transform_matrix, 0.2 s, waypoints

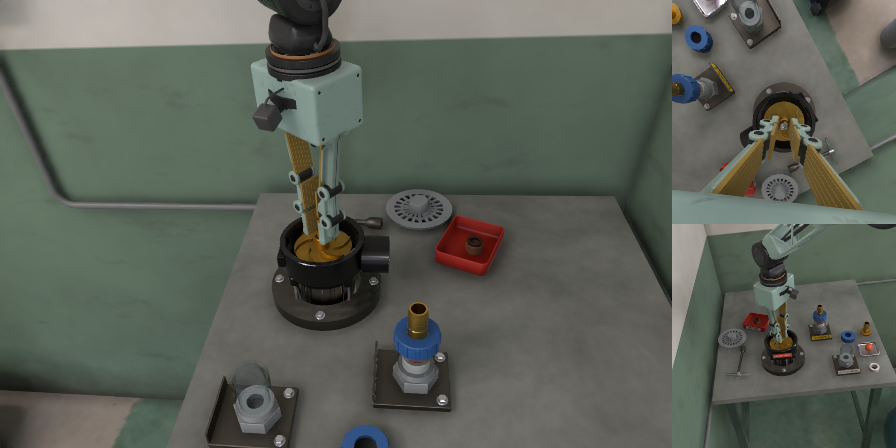R 830 590 938, 0 0 -100, -76 65 0, 22. Camera 941 -37 1426, -11 78 -61, 99 9 -6
matrix: -0.652 -0.758 0.002 0.830 -0.758 0.652 -0.002 0.590 0.000 -0.002 -1.000 0.938; gripper: 0.022

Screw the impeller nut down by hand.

matrix: -0.652 -0.758 0.002 0.830 -0.758 0.652 -0.002 0.590 0.000 -0.002 -1.000 0.939; gripper: 0.021
